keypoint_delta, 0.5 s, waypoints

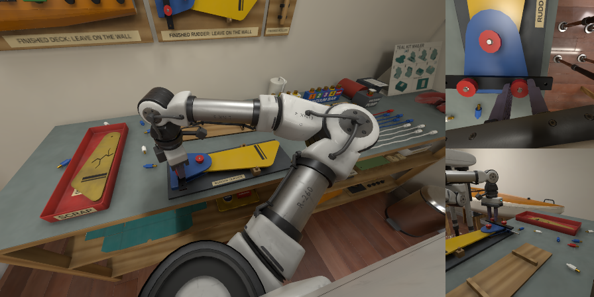R -136 390 292, 0 100 0, 50 0 -86, 27. Base. Camera 474, 0 71 71, 100 0 0

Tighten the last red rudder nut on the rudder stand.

R499500500536500476468500523 B500500500
